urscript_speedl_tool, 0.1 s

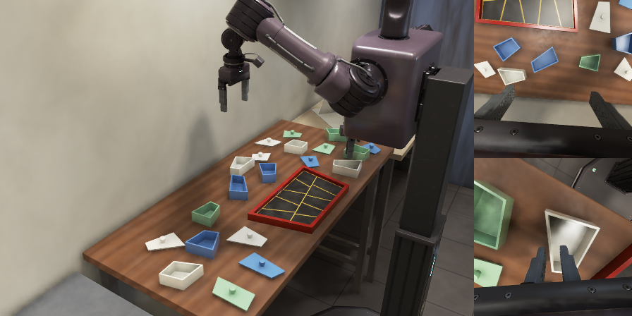R 433 814 1589, -1 100 0, -4 0 -100, 20. L -13 523 1386, 0 100 0, -56 0 -83, 110. Base. Camera 1739, 0 46 89, 100 1 0

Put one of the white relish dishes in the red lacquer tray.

speedl(in_tool([-0.005, -0.009, 0.024, 0.03, 0.08, 0.00]), a=5) # right
rq_move(209) # right
speedl(in_tool([0.000, 0.000, 0.000, 0.00, 0.00, 0.00]), a=5) # left
rq_move(0) # left
set_base([0.000, 0.000, 0.00])
